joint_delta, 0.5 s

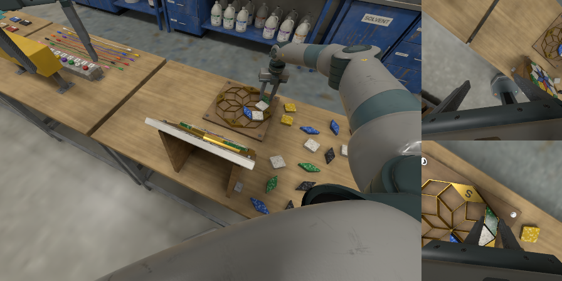R joints 73 45 -100 46 -83 66 25, 696 -547 42, 0 0 -100, -41 -91 0, 43. L joints 113 33 -96 92 -70 96 -121, 621 174 469, 0 0 -100, 0 -100 0, 128. Torso joints 863. Base. Head -20 57. Camera 123 -25 735, 51 -19 -84, -34 -94 0

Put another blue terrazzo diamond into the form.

R522526497544493515524500 B500500500 E500500
